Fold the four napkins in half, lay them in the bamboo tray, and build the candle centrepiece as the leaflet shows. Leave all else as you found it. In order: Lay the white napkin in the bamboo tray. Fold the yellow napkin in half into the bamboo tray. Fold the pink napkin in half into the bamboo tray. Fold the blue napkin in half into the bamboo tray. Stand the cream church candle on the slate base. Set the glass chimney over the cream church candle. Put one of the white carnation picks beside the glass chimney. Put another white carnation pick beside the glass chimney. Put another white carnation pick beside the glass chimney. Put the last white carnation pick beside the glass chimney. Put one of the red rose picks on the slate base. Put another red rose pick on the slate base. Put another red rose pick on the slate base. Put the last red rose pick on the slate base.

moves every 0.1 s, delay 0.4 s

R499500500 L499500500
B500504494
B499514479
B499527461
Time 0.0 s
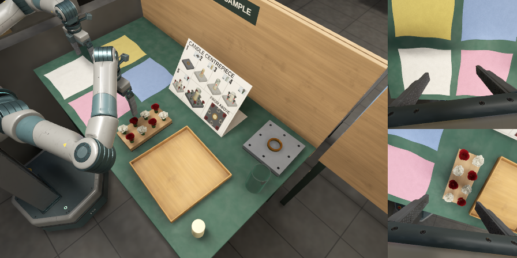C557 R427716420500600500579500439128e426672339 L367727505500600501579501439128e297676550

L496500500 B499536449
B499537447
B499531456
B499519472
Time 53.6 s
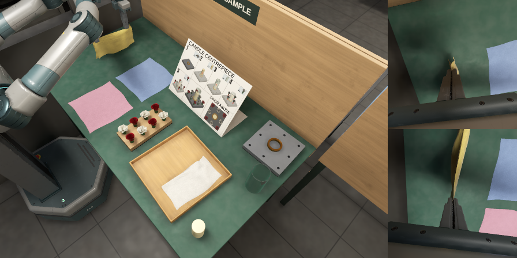C557 R367732548500600500564500423002e396654469 L404732580500600500564500423002e321677565

R493485477 L494484476
R493485474499501500500 L494485474
R493486472 L493486472
R492487470e507483480 L493486470
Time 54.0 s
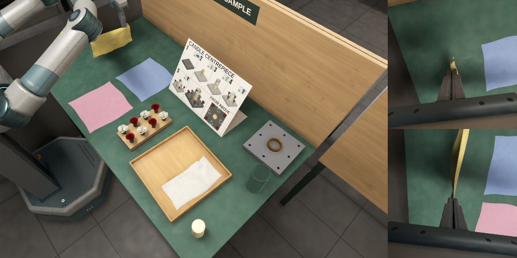C557 R365726543500600500563500423002e398649465 L402726574500600500563500422002e319674566

R491487469 L492487468499501500500
R491489467499501501500 L492488466
R491489465 L492490465500501500500
R490491464 L492491463
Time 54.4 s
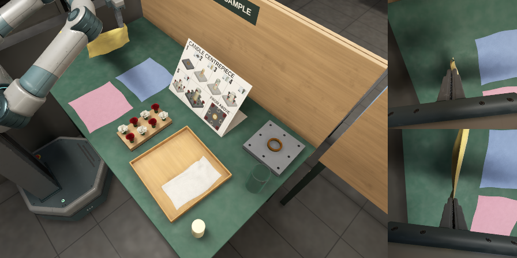C557 R363721534500600500563500422002e401644459 L400721565500600500563500422002e317671567

R490492462500501500500 L491492461500501500500
R489494460 L490492459e501490497
R489495460 L490494459e499483496
R490496463 L491496462e500483495
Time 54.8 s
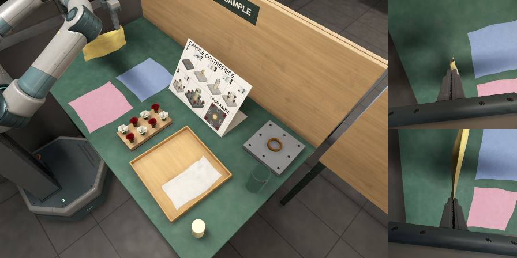C557 R360717523499600500562500422002e404639451 L398717553500600500562500421002e316669567

R491498467 L492498466e501488495
R493500474 L494499473499501500500
R494500480499501501500 L495500480
R496500488e501495493 L497500488
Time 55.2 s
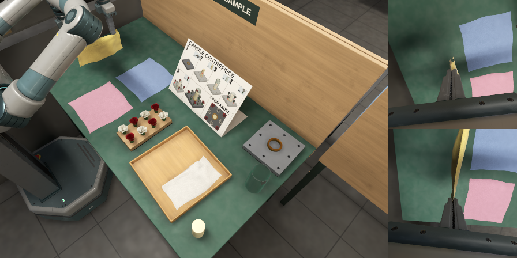C557 R357715510500600500562500421002e407634443 L395715540500600500561500421002e316664566

Re500496496
hold
hold
hold
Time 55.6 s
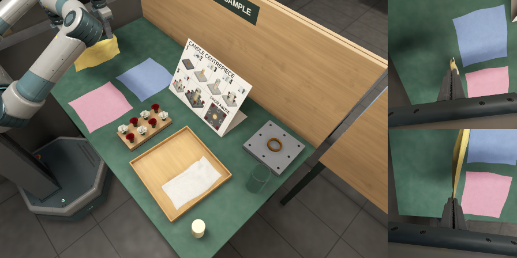C557 R355715503499600500561500421002e408633439 L393715533500600500561500421002e316663565

hold
L499500499
hold
R498501499
hold
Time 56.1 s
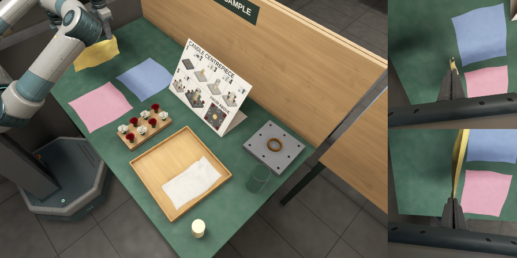C557 R355715502499600499561500421002e408632438 L393715532500600499561500421002e316663565

hold
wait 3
B500498500
B499493500
B499486500
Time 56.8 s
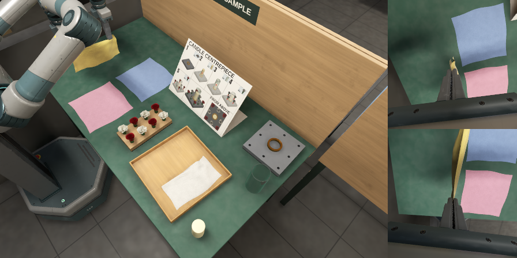C557 R354715502499600499561500421002e408632438 L393715532500600499561500421002e316663565

B498478500
B498471500
B497465500
R500500498 B497459500
B496453500
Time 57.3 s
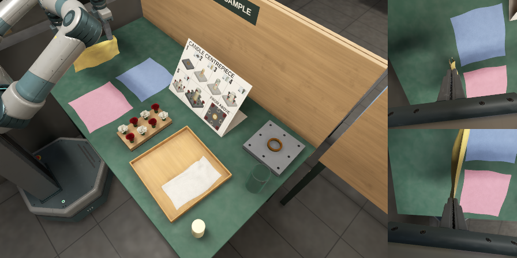C557 R356715499499600499561500421002e411632434 L395715529500600499561499421002e319663561

B496448500
B495443500
B495438500
B494434500
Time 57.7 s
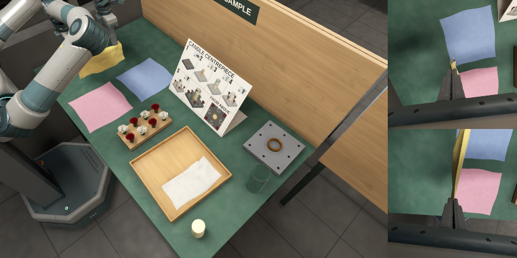C557 R366715487499600499561500421002e421632420 L404715516500600499561499421002e329663547

B494431500
B494429500
B494427500
B494426500
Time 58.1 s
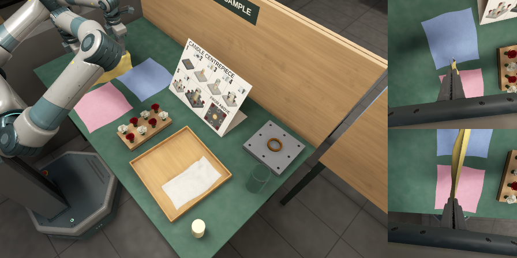C557 R378715469499600499561500421002e432632405 L417715499500600499561499421002e340663532

B494426500
B494426500
B494427500
B494428500
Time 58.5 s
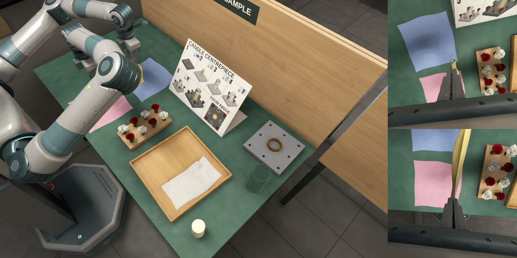C557 R398715442499600499561500421002e454632375 L437715472500600499561500421002e363663502

B494431500
B494434500
B495438500
B495442500
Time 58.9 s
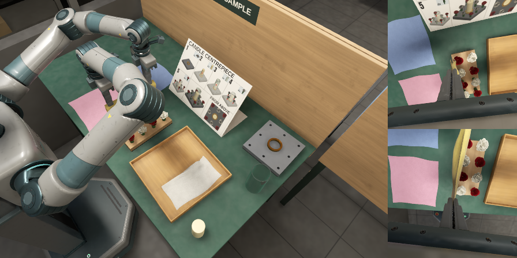C557 R417715416499600499561500421002e473632350 L456715446500600500561500421002e381663477

B496446500
B496452499
B497458500
B497464500
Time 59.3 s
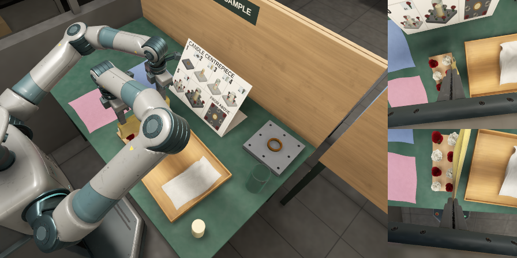C557 R431715397499600499561500421002e485632333 L470715426500600500561500421002e393663460

R498501500500500499500 B497470500
B498478500
R498500500 B499485500
B499492500
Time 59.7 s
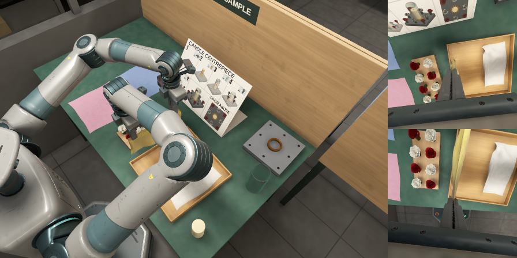C557 R445715378499600500561500421002e499632313 L484715408500600500561500421002e408663440

hold
hold
hold
hold
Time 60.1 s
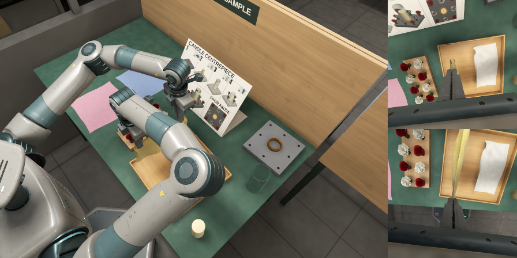C557 R450715371500600500561500421002e503632307 L489714401500600500561500421002e412663434

hold
hold
hold
hold
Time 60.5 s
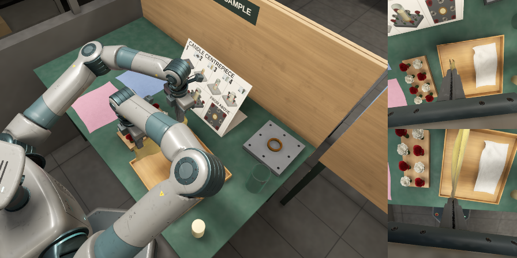C557 R450715371500600500561500421002e503632307 L488715401500600499561500421002e412663434

hold
R498502502 L498502502
R497504504 L497504504
R496508508 L496508508
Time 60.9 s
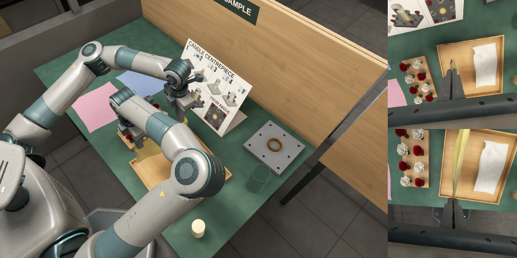C557 R450715371500600500561500421002e503632307 L489715401500600499561500421002e412663434

R495511511 L495511511
R494514514 L494514514
R493517515 L494517516
R493519514 L494519515
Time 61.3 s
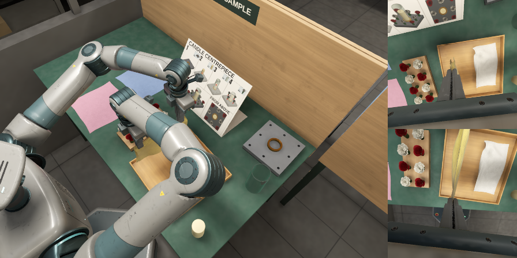C557 R450715372500600500561500421002e503632308 L488715401500600500561500421002e411663435

R494520513 L495520514
R495521510 L495520510
R495522508e497509513 L496522508501500500500
R496523505 L496522506
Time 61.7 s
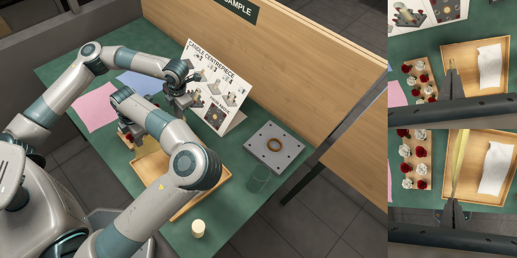C557 R448720377500600499561500421002e501635315 L486720407500600499561500421002e408667438

R497523503 L497523504
R497524502 L498524502
R498525501 L499525501
R499524499501500500500 L500524499
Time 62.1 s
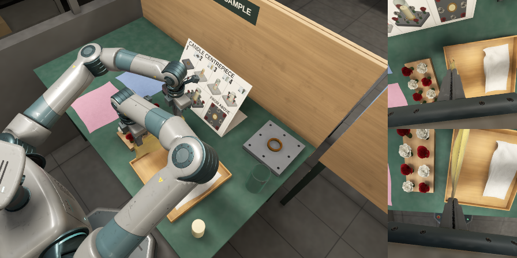C557 R446726380500600499561500421002e500638319 L485726410500600499561500421002e406670440

R501523497502500501500 L501523497501499500500
R504519492503500502500 L505519492503499502500
R508515487504500504500 L509515487505500503500
R511513483505500504500e522507475 L512513483506500504500
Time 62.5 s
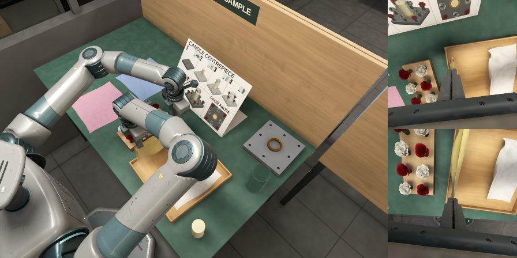C557 R446734382500600499561500421002e500642322 L484734412500600500561500421002e406675442

R512512482506500505500 L512512482506500504500
R512512483506500504500 L512512483506500504500
R511513484506500505500 L511513484506500504500
R510514484506500505500 L511514485506500504500
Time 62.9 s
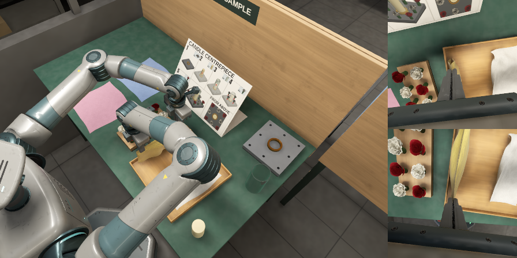C557 R447741380498600502561503421002e504646321 L486741410498600502561503421002e409678440

R510515485506500505500 L510515485506500504500
R510515485506500504500 L510515485506500504500
R509515486505500504500 L509515486506500504500
R508514487505500504500 L508513488506500504500
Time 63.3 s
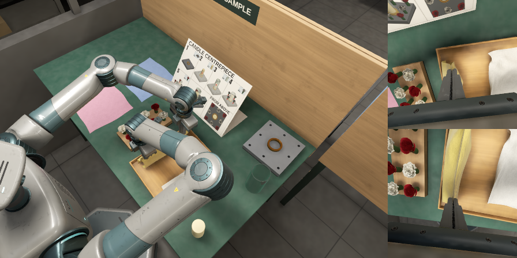C557 R452745374492599510561513422002e514650309 L490746404492599510561513422002e420679432

R507513489504500503500 L507512490505501503500
R505510492503500502500e509508485 L506510492504501502500
R503508494502500502500 L504507494
hold
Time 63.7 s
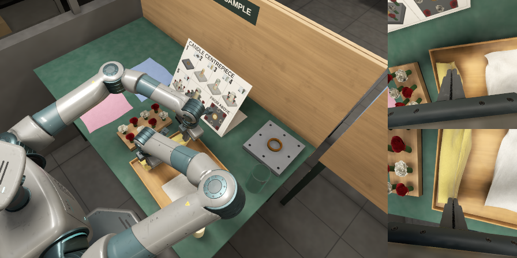C557 R455750370487598516560521423002e519654302 L494750399488598516560520423002e426680426

L500502498
R499501499
L499501499
hold
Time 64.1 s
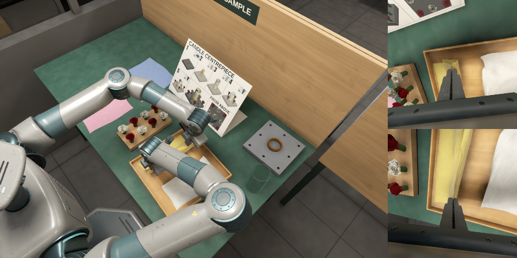C557 R457754366484596521559526424002e523659295 L496754396484597521559526423002e431681420

hold
hold
hold
L499501501
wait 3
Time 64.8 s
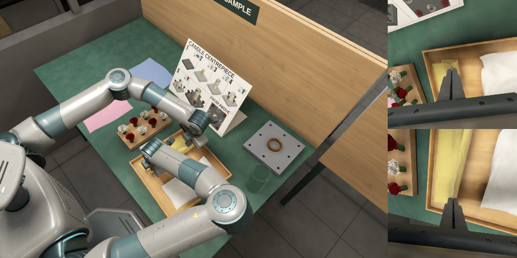C557 R458754366483596521559527424002e523659295 L496754396484597521559526423002e431682420

R499497500500500499500 L499497501
R498494500 L499494501
R497490501499500498500 L498489502499499499500
R496487502498500498500 L497486503498499498500
R495483505497500498500 L496481505497500498500
R494479506496500498500 L495479507496500497500
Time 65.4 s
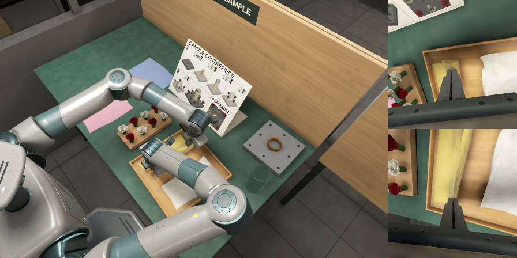C557 R458753366484596521559526424002e523658295 L496754396484597521559526423002e431681420

R493478507496500497500 L494477507496500497500
R492479507496500497500 L493478508496500497500
R492480509496500497500e484480516 L492479509496500497500
R491481509496500497500e483481517 L492480509496500497500
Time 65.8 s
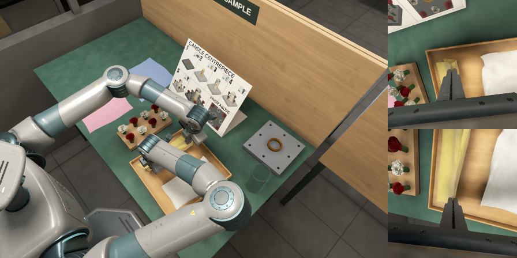C557 R457750367486597519559524423002e521655297 L496750397486597519560524423002e429679422

R491482510496500497500 L492482510496500497500
R490483510496500497500 L492483510496500497500
R490484510496500497500 L491484511496500497500
R490484511496500497500 L490484512496500497500
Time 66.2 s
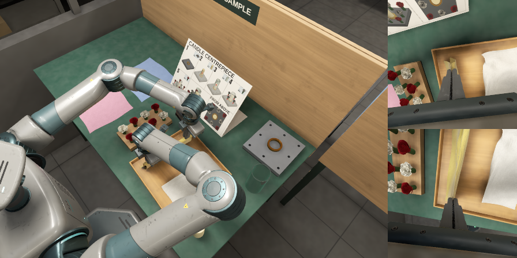C557 R455741370490599514560517422002e515647303 L493741400489599513560517422002e423675428

R488485512496499497500 L489484513496500497500e480492515
R488485514496500496500 L489484514496500497500
R487486515496500496500 L488486515497500496500
R486488515496500497500 L487488516496500496500
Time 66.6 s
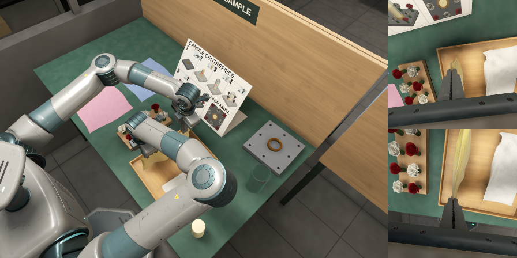C557 R452736373493599510560512421002e511643307 L491736403492599509561512421002e418673432

R486492516496500497500 L486492517
R485495517497500498500 L486495518497500498500
R484500518498500498500 L485500519498500498500
R484503519e482502522 L484503520
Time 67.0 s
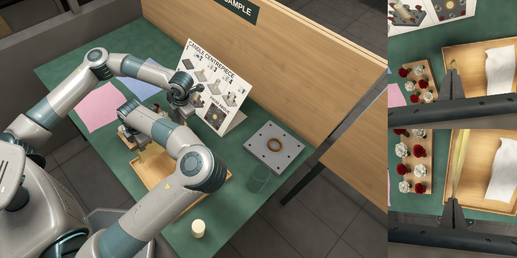C557 R448730379498600504561505421002e502639316 L487730409497600504561505421002e409671438

R486508516e486504519 L486508516
R490511511e491505514 L490511512
R494515506e497508510 L495515506
R497517502e499509508 L498517503
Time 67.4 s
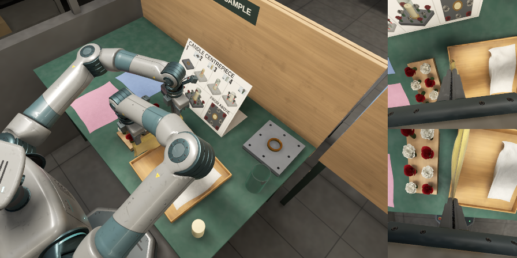C557 R443728385500600501561500421002e496638324 L482728415499600500561501421002e402672444

R498516500e501509506 L499516501
R499513499e501507504 L499513500
R499509499e501504502
hold
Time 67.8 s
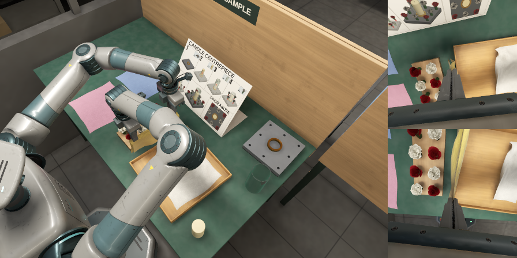C557 R440731389501600500561500421002e493639328 L479731419500600500561500421002e399674446

L500501500
hold
hold
hold
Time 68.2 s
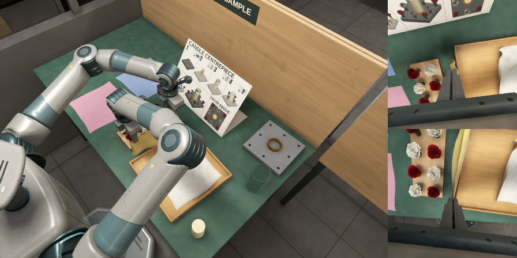C557 R439736389501600501561500421002e493642330 L478736419500600500561500421002e399676446

hold
hold
hold
R501502497 L501502498
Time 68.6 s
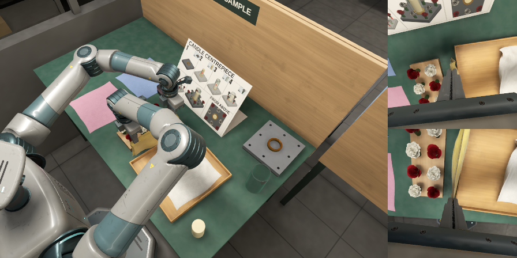C557 R439736389501600501561500421002e493642330 L478736419500600500561500421002e399676446

R502504495500500501500 L502504496501500500500
R504507493 L504507493502500501500
R506509491501500502500 L506509491
R508511489502500502500 L508511489502500502500
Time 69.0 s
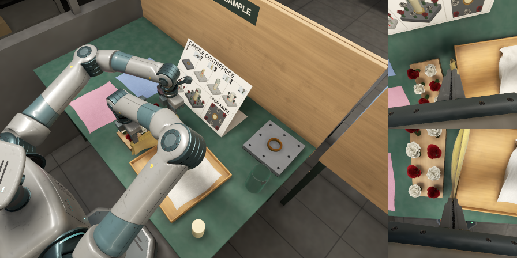C557 R440736389501600501561500421002e493642330 L478736419500600500561500421002e399676446

R509512486502500503500 L509513487502500502500
R510513485503500503500 L510514486503500502500
R510514484503500503500 L511514485504500502500
R510514485503500503500 L511513485504500502500
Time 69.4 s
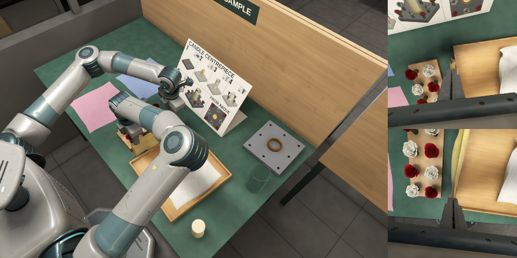C557 R441738387499600501561502421002e497643327 L480738417498600502561502421002e402677445

R510513485504500503500 L511513485504500503500
R510512485504500504500 L510513485505500503500
R510512484505500504500 L510513485505500503500
R510512484504501504500e518508478 L511512485505500503500
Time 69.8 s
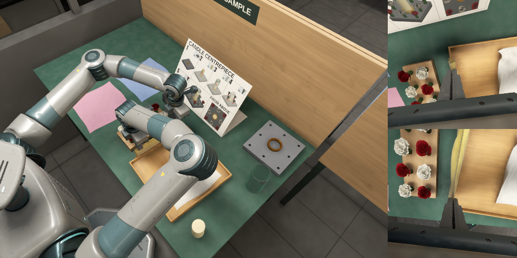C557 R445743383496600505561507421002e503646321 L483743413496600505561507421002e409678440

R510513485504500503500 L511511486505500503500
R510512485504500503500 L511512485505500503500
R510513484504500503500 L511512485505500503500
R510512484505500504500 L511512485504500503500
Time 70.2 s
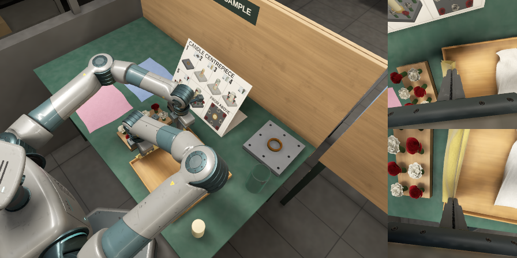C557 R449747378492599510561513422002e510649314 L487747408492599510561513422002e416680435

R510512485504500504500 L510512485504500503500
R510513485504500503500 L510512485504500503500
R510513485504500503500 L510513485505500503500
R510512485504500503500 L511512485505500503500
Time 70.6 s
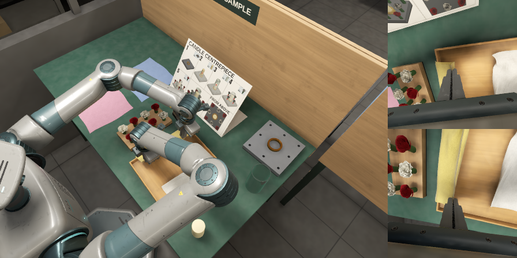C557 R452751373488598515560519422002e516653306 L491751403487598515560520423002e424681428

R509512484504500504500 L510512485505500503500
R510512485504500504500e514514471 L510512485505500503500
R509513485505500504500 L510512486505500502500
R510513485505500503500 L510513486505500502500
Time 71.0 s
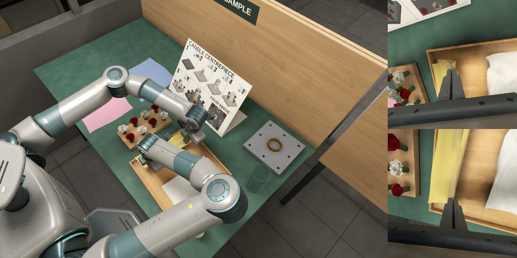C557 R456755368484597520559526423002e522658297 L495755398483597520559526424002e431683421

R509513485504500503500 L510513486504500502500
R508512487503500502500 L509512487503500502500
R507510489502500502500 L508510489502501501500
R505509491 L506508492502501501500
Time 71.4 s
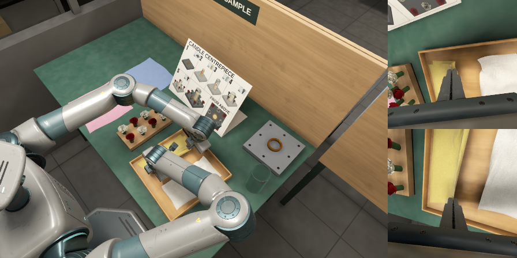C557 R460759363480595525558532425002e527663287 L499759393480595525558532425002e437685412

R503506493501500501500 L504507495
R501504496
L500502499501500500500
hold
